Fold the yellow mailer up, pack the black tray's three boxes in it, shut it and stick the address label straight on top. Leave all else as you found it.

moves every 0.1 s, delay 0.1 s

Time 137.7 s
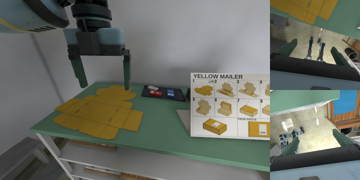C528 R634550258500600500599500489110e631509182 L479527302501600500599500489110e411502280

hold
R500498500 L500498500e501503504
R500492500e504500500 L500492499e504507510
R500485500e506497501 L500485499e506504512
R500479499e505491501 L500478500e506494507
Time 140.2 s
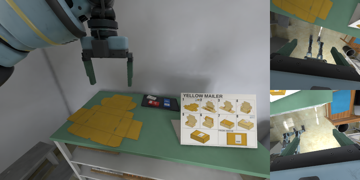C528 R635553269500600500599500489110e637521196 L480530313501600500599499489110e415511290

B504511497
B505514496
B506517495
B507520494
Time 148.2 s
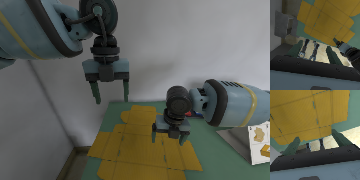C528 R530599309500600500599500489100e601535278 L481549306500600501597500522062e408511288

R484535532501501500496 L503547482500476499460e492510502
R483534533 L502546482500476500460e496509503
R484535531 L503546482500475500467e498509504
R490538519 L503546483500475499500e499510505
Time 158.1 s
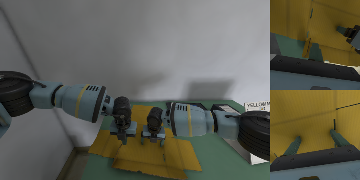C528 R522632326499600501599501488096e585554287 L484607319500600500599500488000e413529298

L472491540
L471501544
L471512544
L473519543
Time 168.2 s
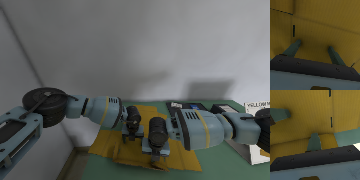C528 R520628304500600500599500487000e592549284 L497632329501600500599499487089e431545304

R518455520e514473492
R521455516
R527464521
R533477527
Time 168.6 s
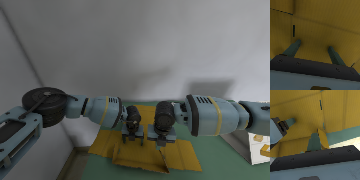C528 R528609312500600500599500487000e599539280 L497631328501600500599499487089e431545304

R538490533
R539500535
R538511535e508507496
R538519534e504509499
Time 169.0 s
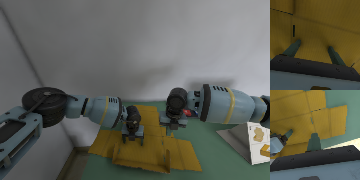C528 R544605325500600500599500487000e604541277 L497631328501600500599499487089e430545304

R538522535
R536524534
R531527530
R523532523
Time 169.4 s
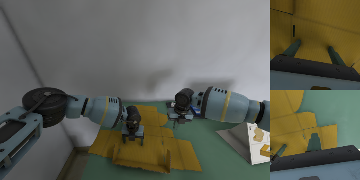C528 R560615340500600500599500487000e604548278 L497631328501600500599499487089e430545304

R513537513
R505539505e495517503
R500533502
R499522502
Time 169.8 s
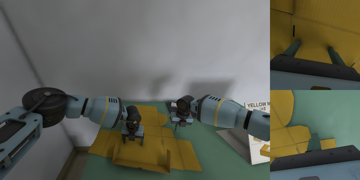C528 R565630344500600500599500487000e601555280 L497631328501600500599499487089e430545304

R500511501
R500504501
hold
hold
R498502500500501500500
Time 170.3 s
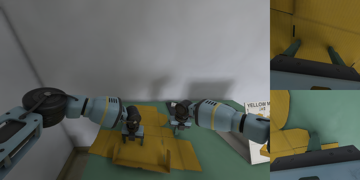C528 R564633344500600500599500487000e601557280 L497632329501600501599499487089e431545304

R495501500500502500500
R491500500
R490500502
hold
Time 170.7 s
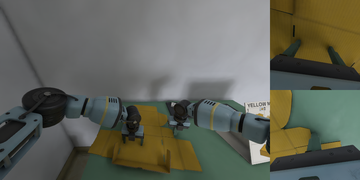C528 R562633344500600500599500485000e600556280 L497631329501600500599499487089e430545304

R496501502
hold
hold
R496499502500500504500
R495498502501500509500
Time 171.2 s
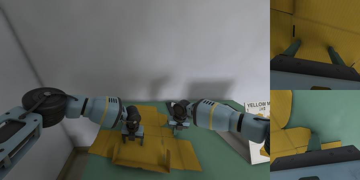C528 R562633344499600500599501485000e600557280 L496631329501600500599499487089e430545304

R495497502502499516500
R494495502503499522500
R492492502504500524500
R490489502504500524500e519510485
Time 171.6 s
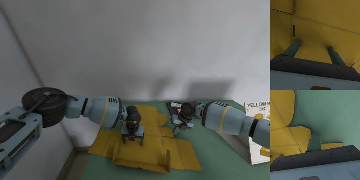C528 R561630344472596505595528485000e609561274 L496631329501600500599499487090e430545304

R487485502503499519500
R483483503502499512500
R479483503500499501500
R474484504498499491500
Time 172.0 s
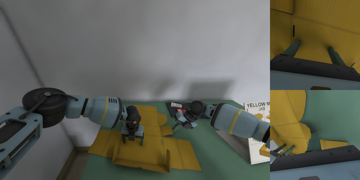C528 R557623345458590507589543487000e612561272 L496632329501600501599499487090e430546304

R470488505497499484500
R468494505497499480500
R467501506497496479500
R468508506498491480500e450488525
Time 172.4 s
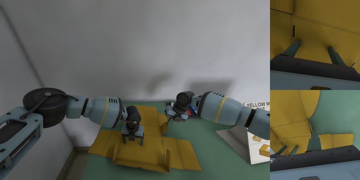C527 R546615347482598503598518488000e598551282 L497632329501600501599499487090e431546304

R472517505498485484500
R476520505499480488500
R479514505500475494500
R483517504500470498500
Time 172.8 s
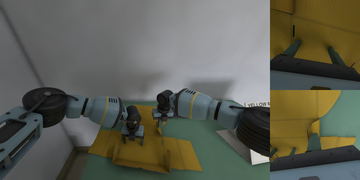C528 R535622348500600500599500516000e581552288 L497632329501600500599499487090e431545304

R489520503500469499500
R494520503500469499500e491509501
R498519502500469500500e495508501
R499515501500471500500e498507500
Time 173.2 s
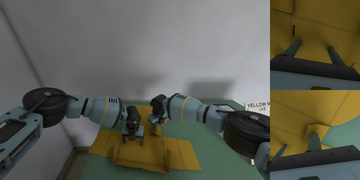C528 R532629349500600500581500559000e577557289 L497632329501600500599499487090e431545304

R500509501499482500500
R500504501500493500500
R500503501500499500500
hold
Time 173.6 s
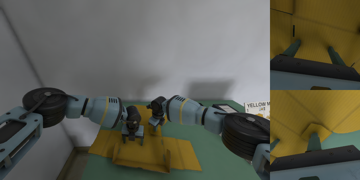C528 R531631349500600501570499572000e577558289 L497632329501600500599499487090e431545304

hold
R497487501499485500518 L499514500
R494470501499469500540 L499515500
R496462502497467501539
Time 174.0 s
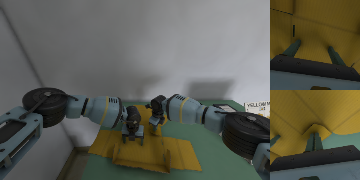C528 R530624349500600500551500586019e577555289 L497632329501600500599499487090e431545304

R502466503494472501540
R508468505492478502540
R512471505491482503540
R516482504492488502527
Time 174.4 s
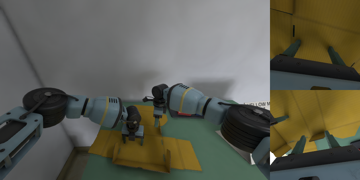C528 R533610350498599490519510598076e574550290 L497632329501600500599499487090e431546304

R519495503494494501520
R520508502496498501500e503501501
R517518501497500500500
R511529501
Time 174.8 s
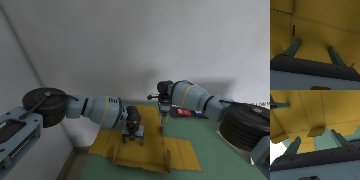C528 R540611350498599483513517598096e574551290 L497631329501600500599499487090e431545304

R504536500500500500500
R499526494
R498508487
R498492484498500500500
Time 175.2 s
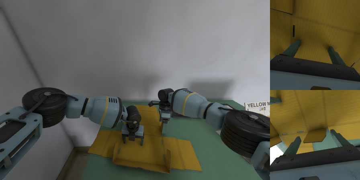C528 R541621346498599483513517598096e579555289 L497631329501600500599499487090e431545304

R498483483497500500500
R496482479496500501500
R496486475495500501500e517489495
R496490472494500501500
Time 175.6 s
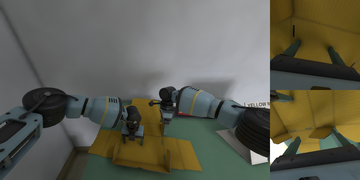C528 R540613338497598481513520597098e586550287 L497632329501600500599499487090e431545304

R495494470493500501500
R495500468492500501500
R496506467492499501500 L499511499499500501482
R496512468488499501500 L499493498
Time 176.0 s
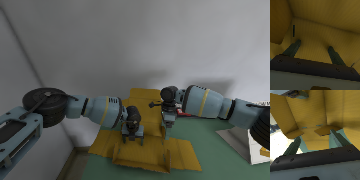C528 R538609326496597476513524596096e593548284 L497632329501600500599499487089e431545304

R496516471485500502500e501511500 L500472495500500501461e496478497
R498516481488500502500 L502456490502500500500e492467495
R500515491492500501500 L503459481503500500467e493468494
L505471469504500499500
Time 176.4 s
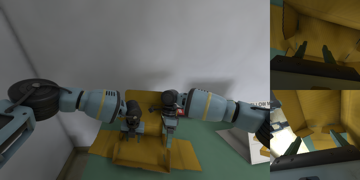C527 R537609318495594465512535593094e594549284 L497617323500600502599500487036e428534302

L507479460506500499470
L507486455507500499500
L508490454508500499489
L507499455509500499500e517479494
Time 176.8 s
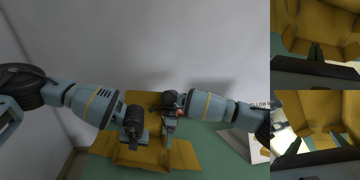C528 R537609318495593465513535593094e594549284 L500609303502599514599500487000e428524299

L506510457510500499500
L505522464510500499500
L504529476510500498500
L503523499508500498500
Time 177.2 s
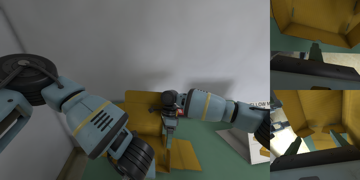C527 R537609318495593465512536593094e594550284 L502617288504595530599500487000e441523299

R501513500498500500500 L503512519504500499500
R501517499505500499500 L504500531502500500500
R501521499512499498500 L504494533e491495499
R501521498515499498500 L503494522e495494498
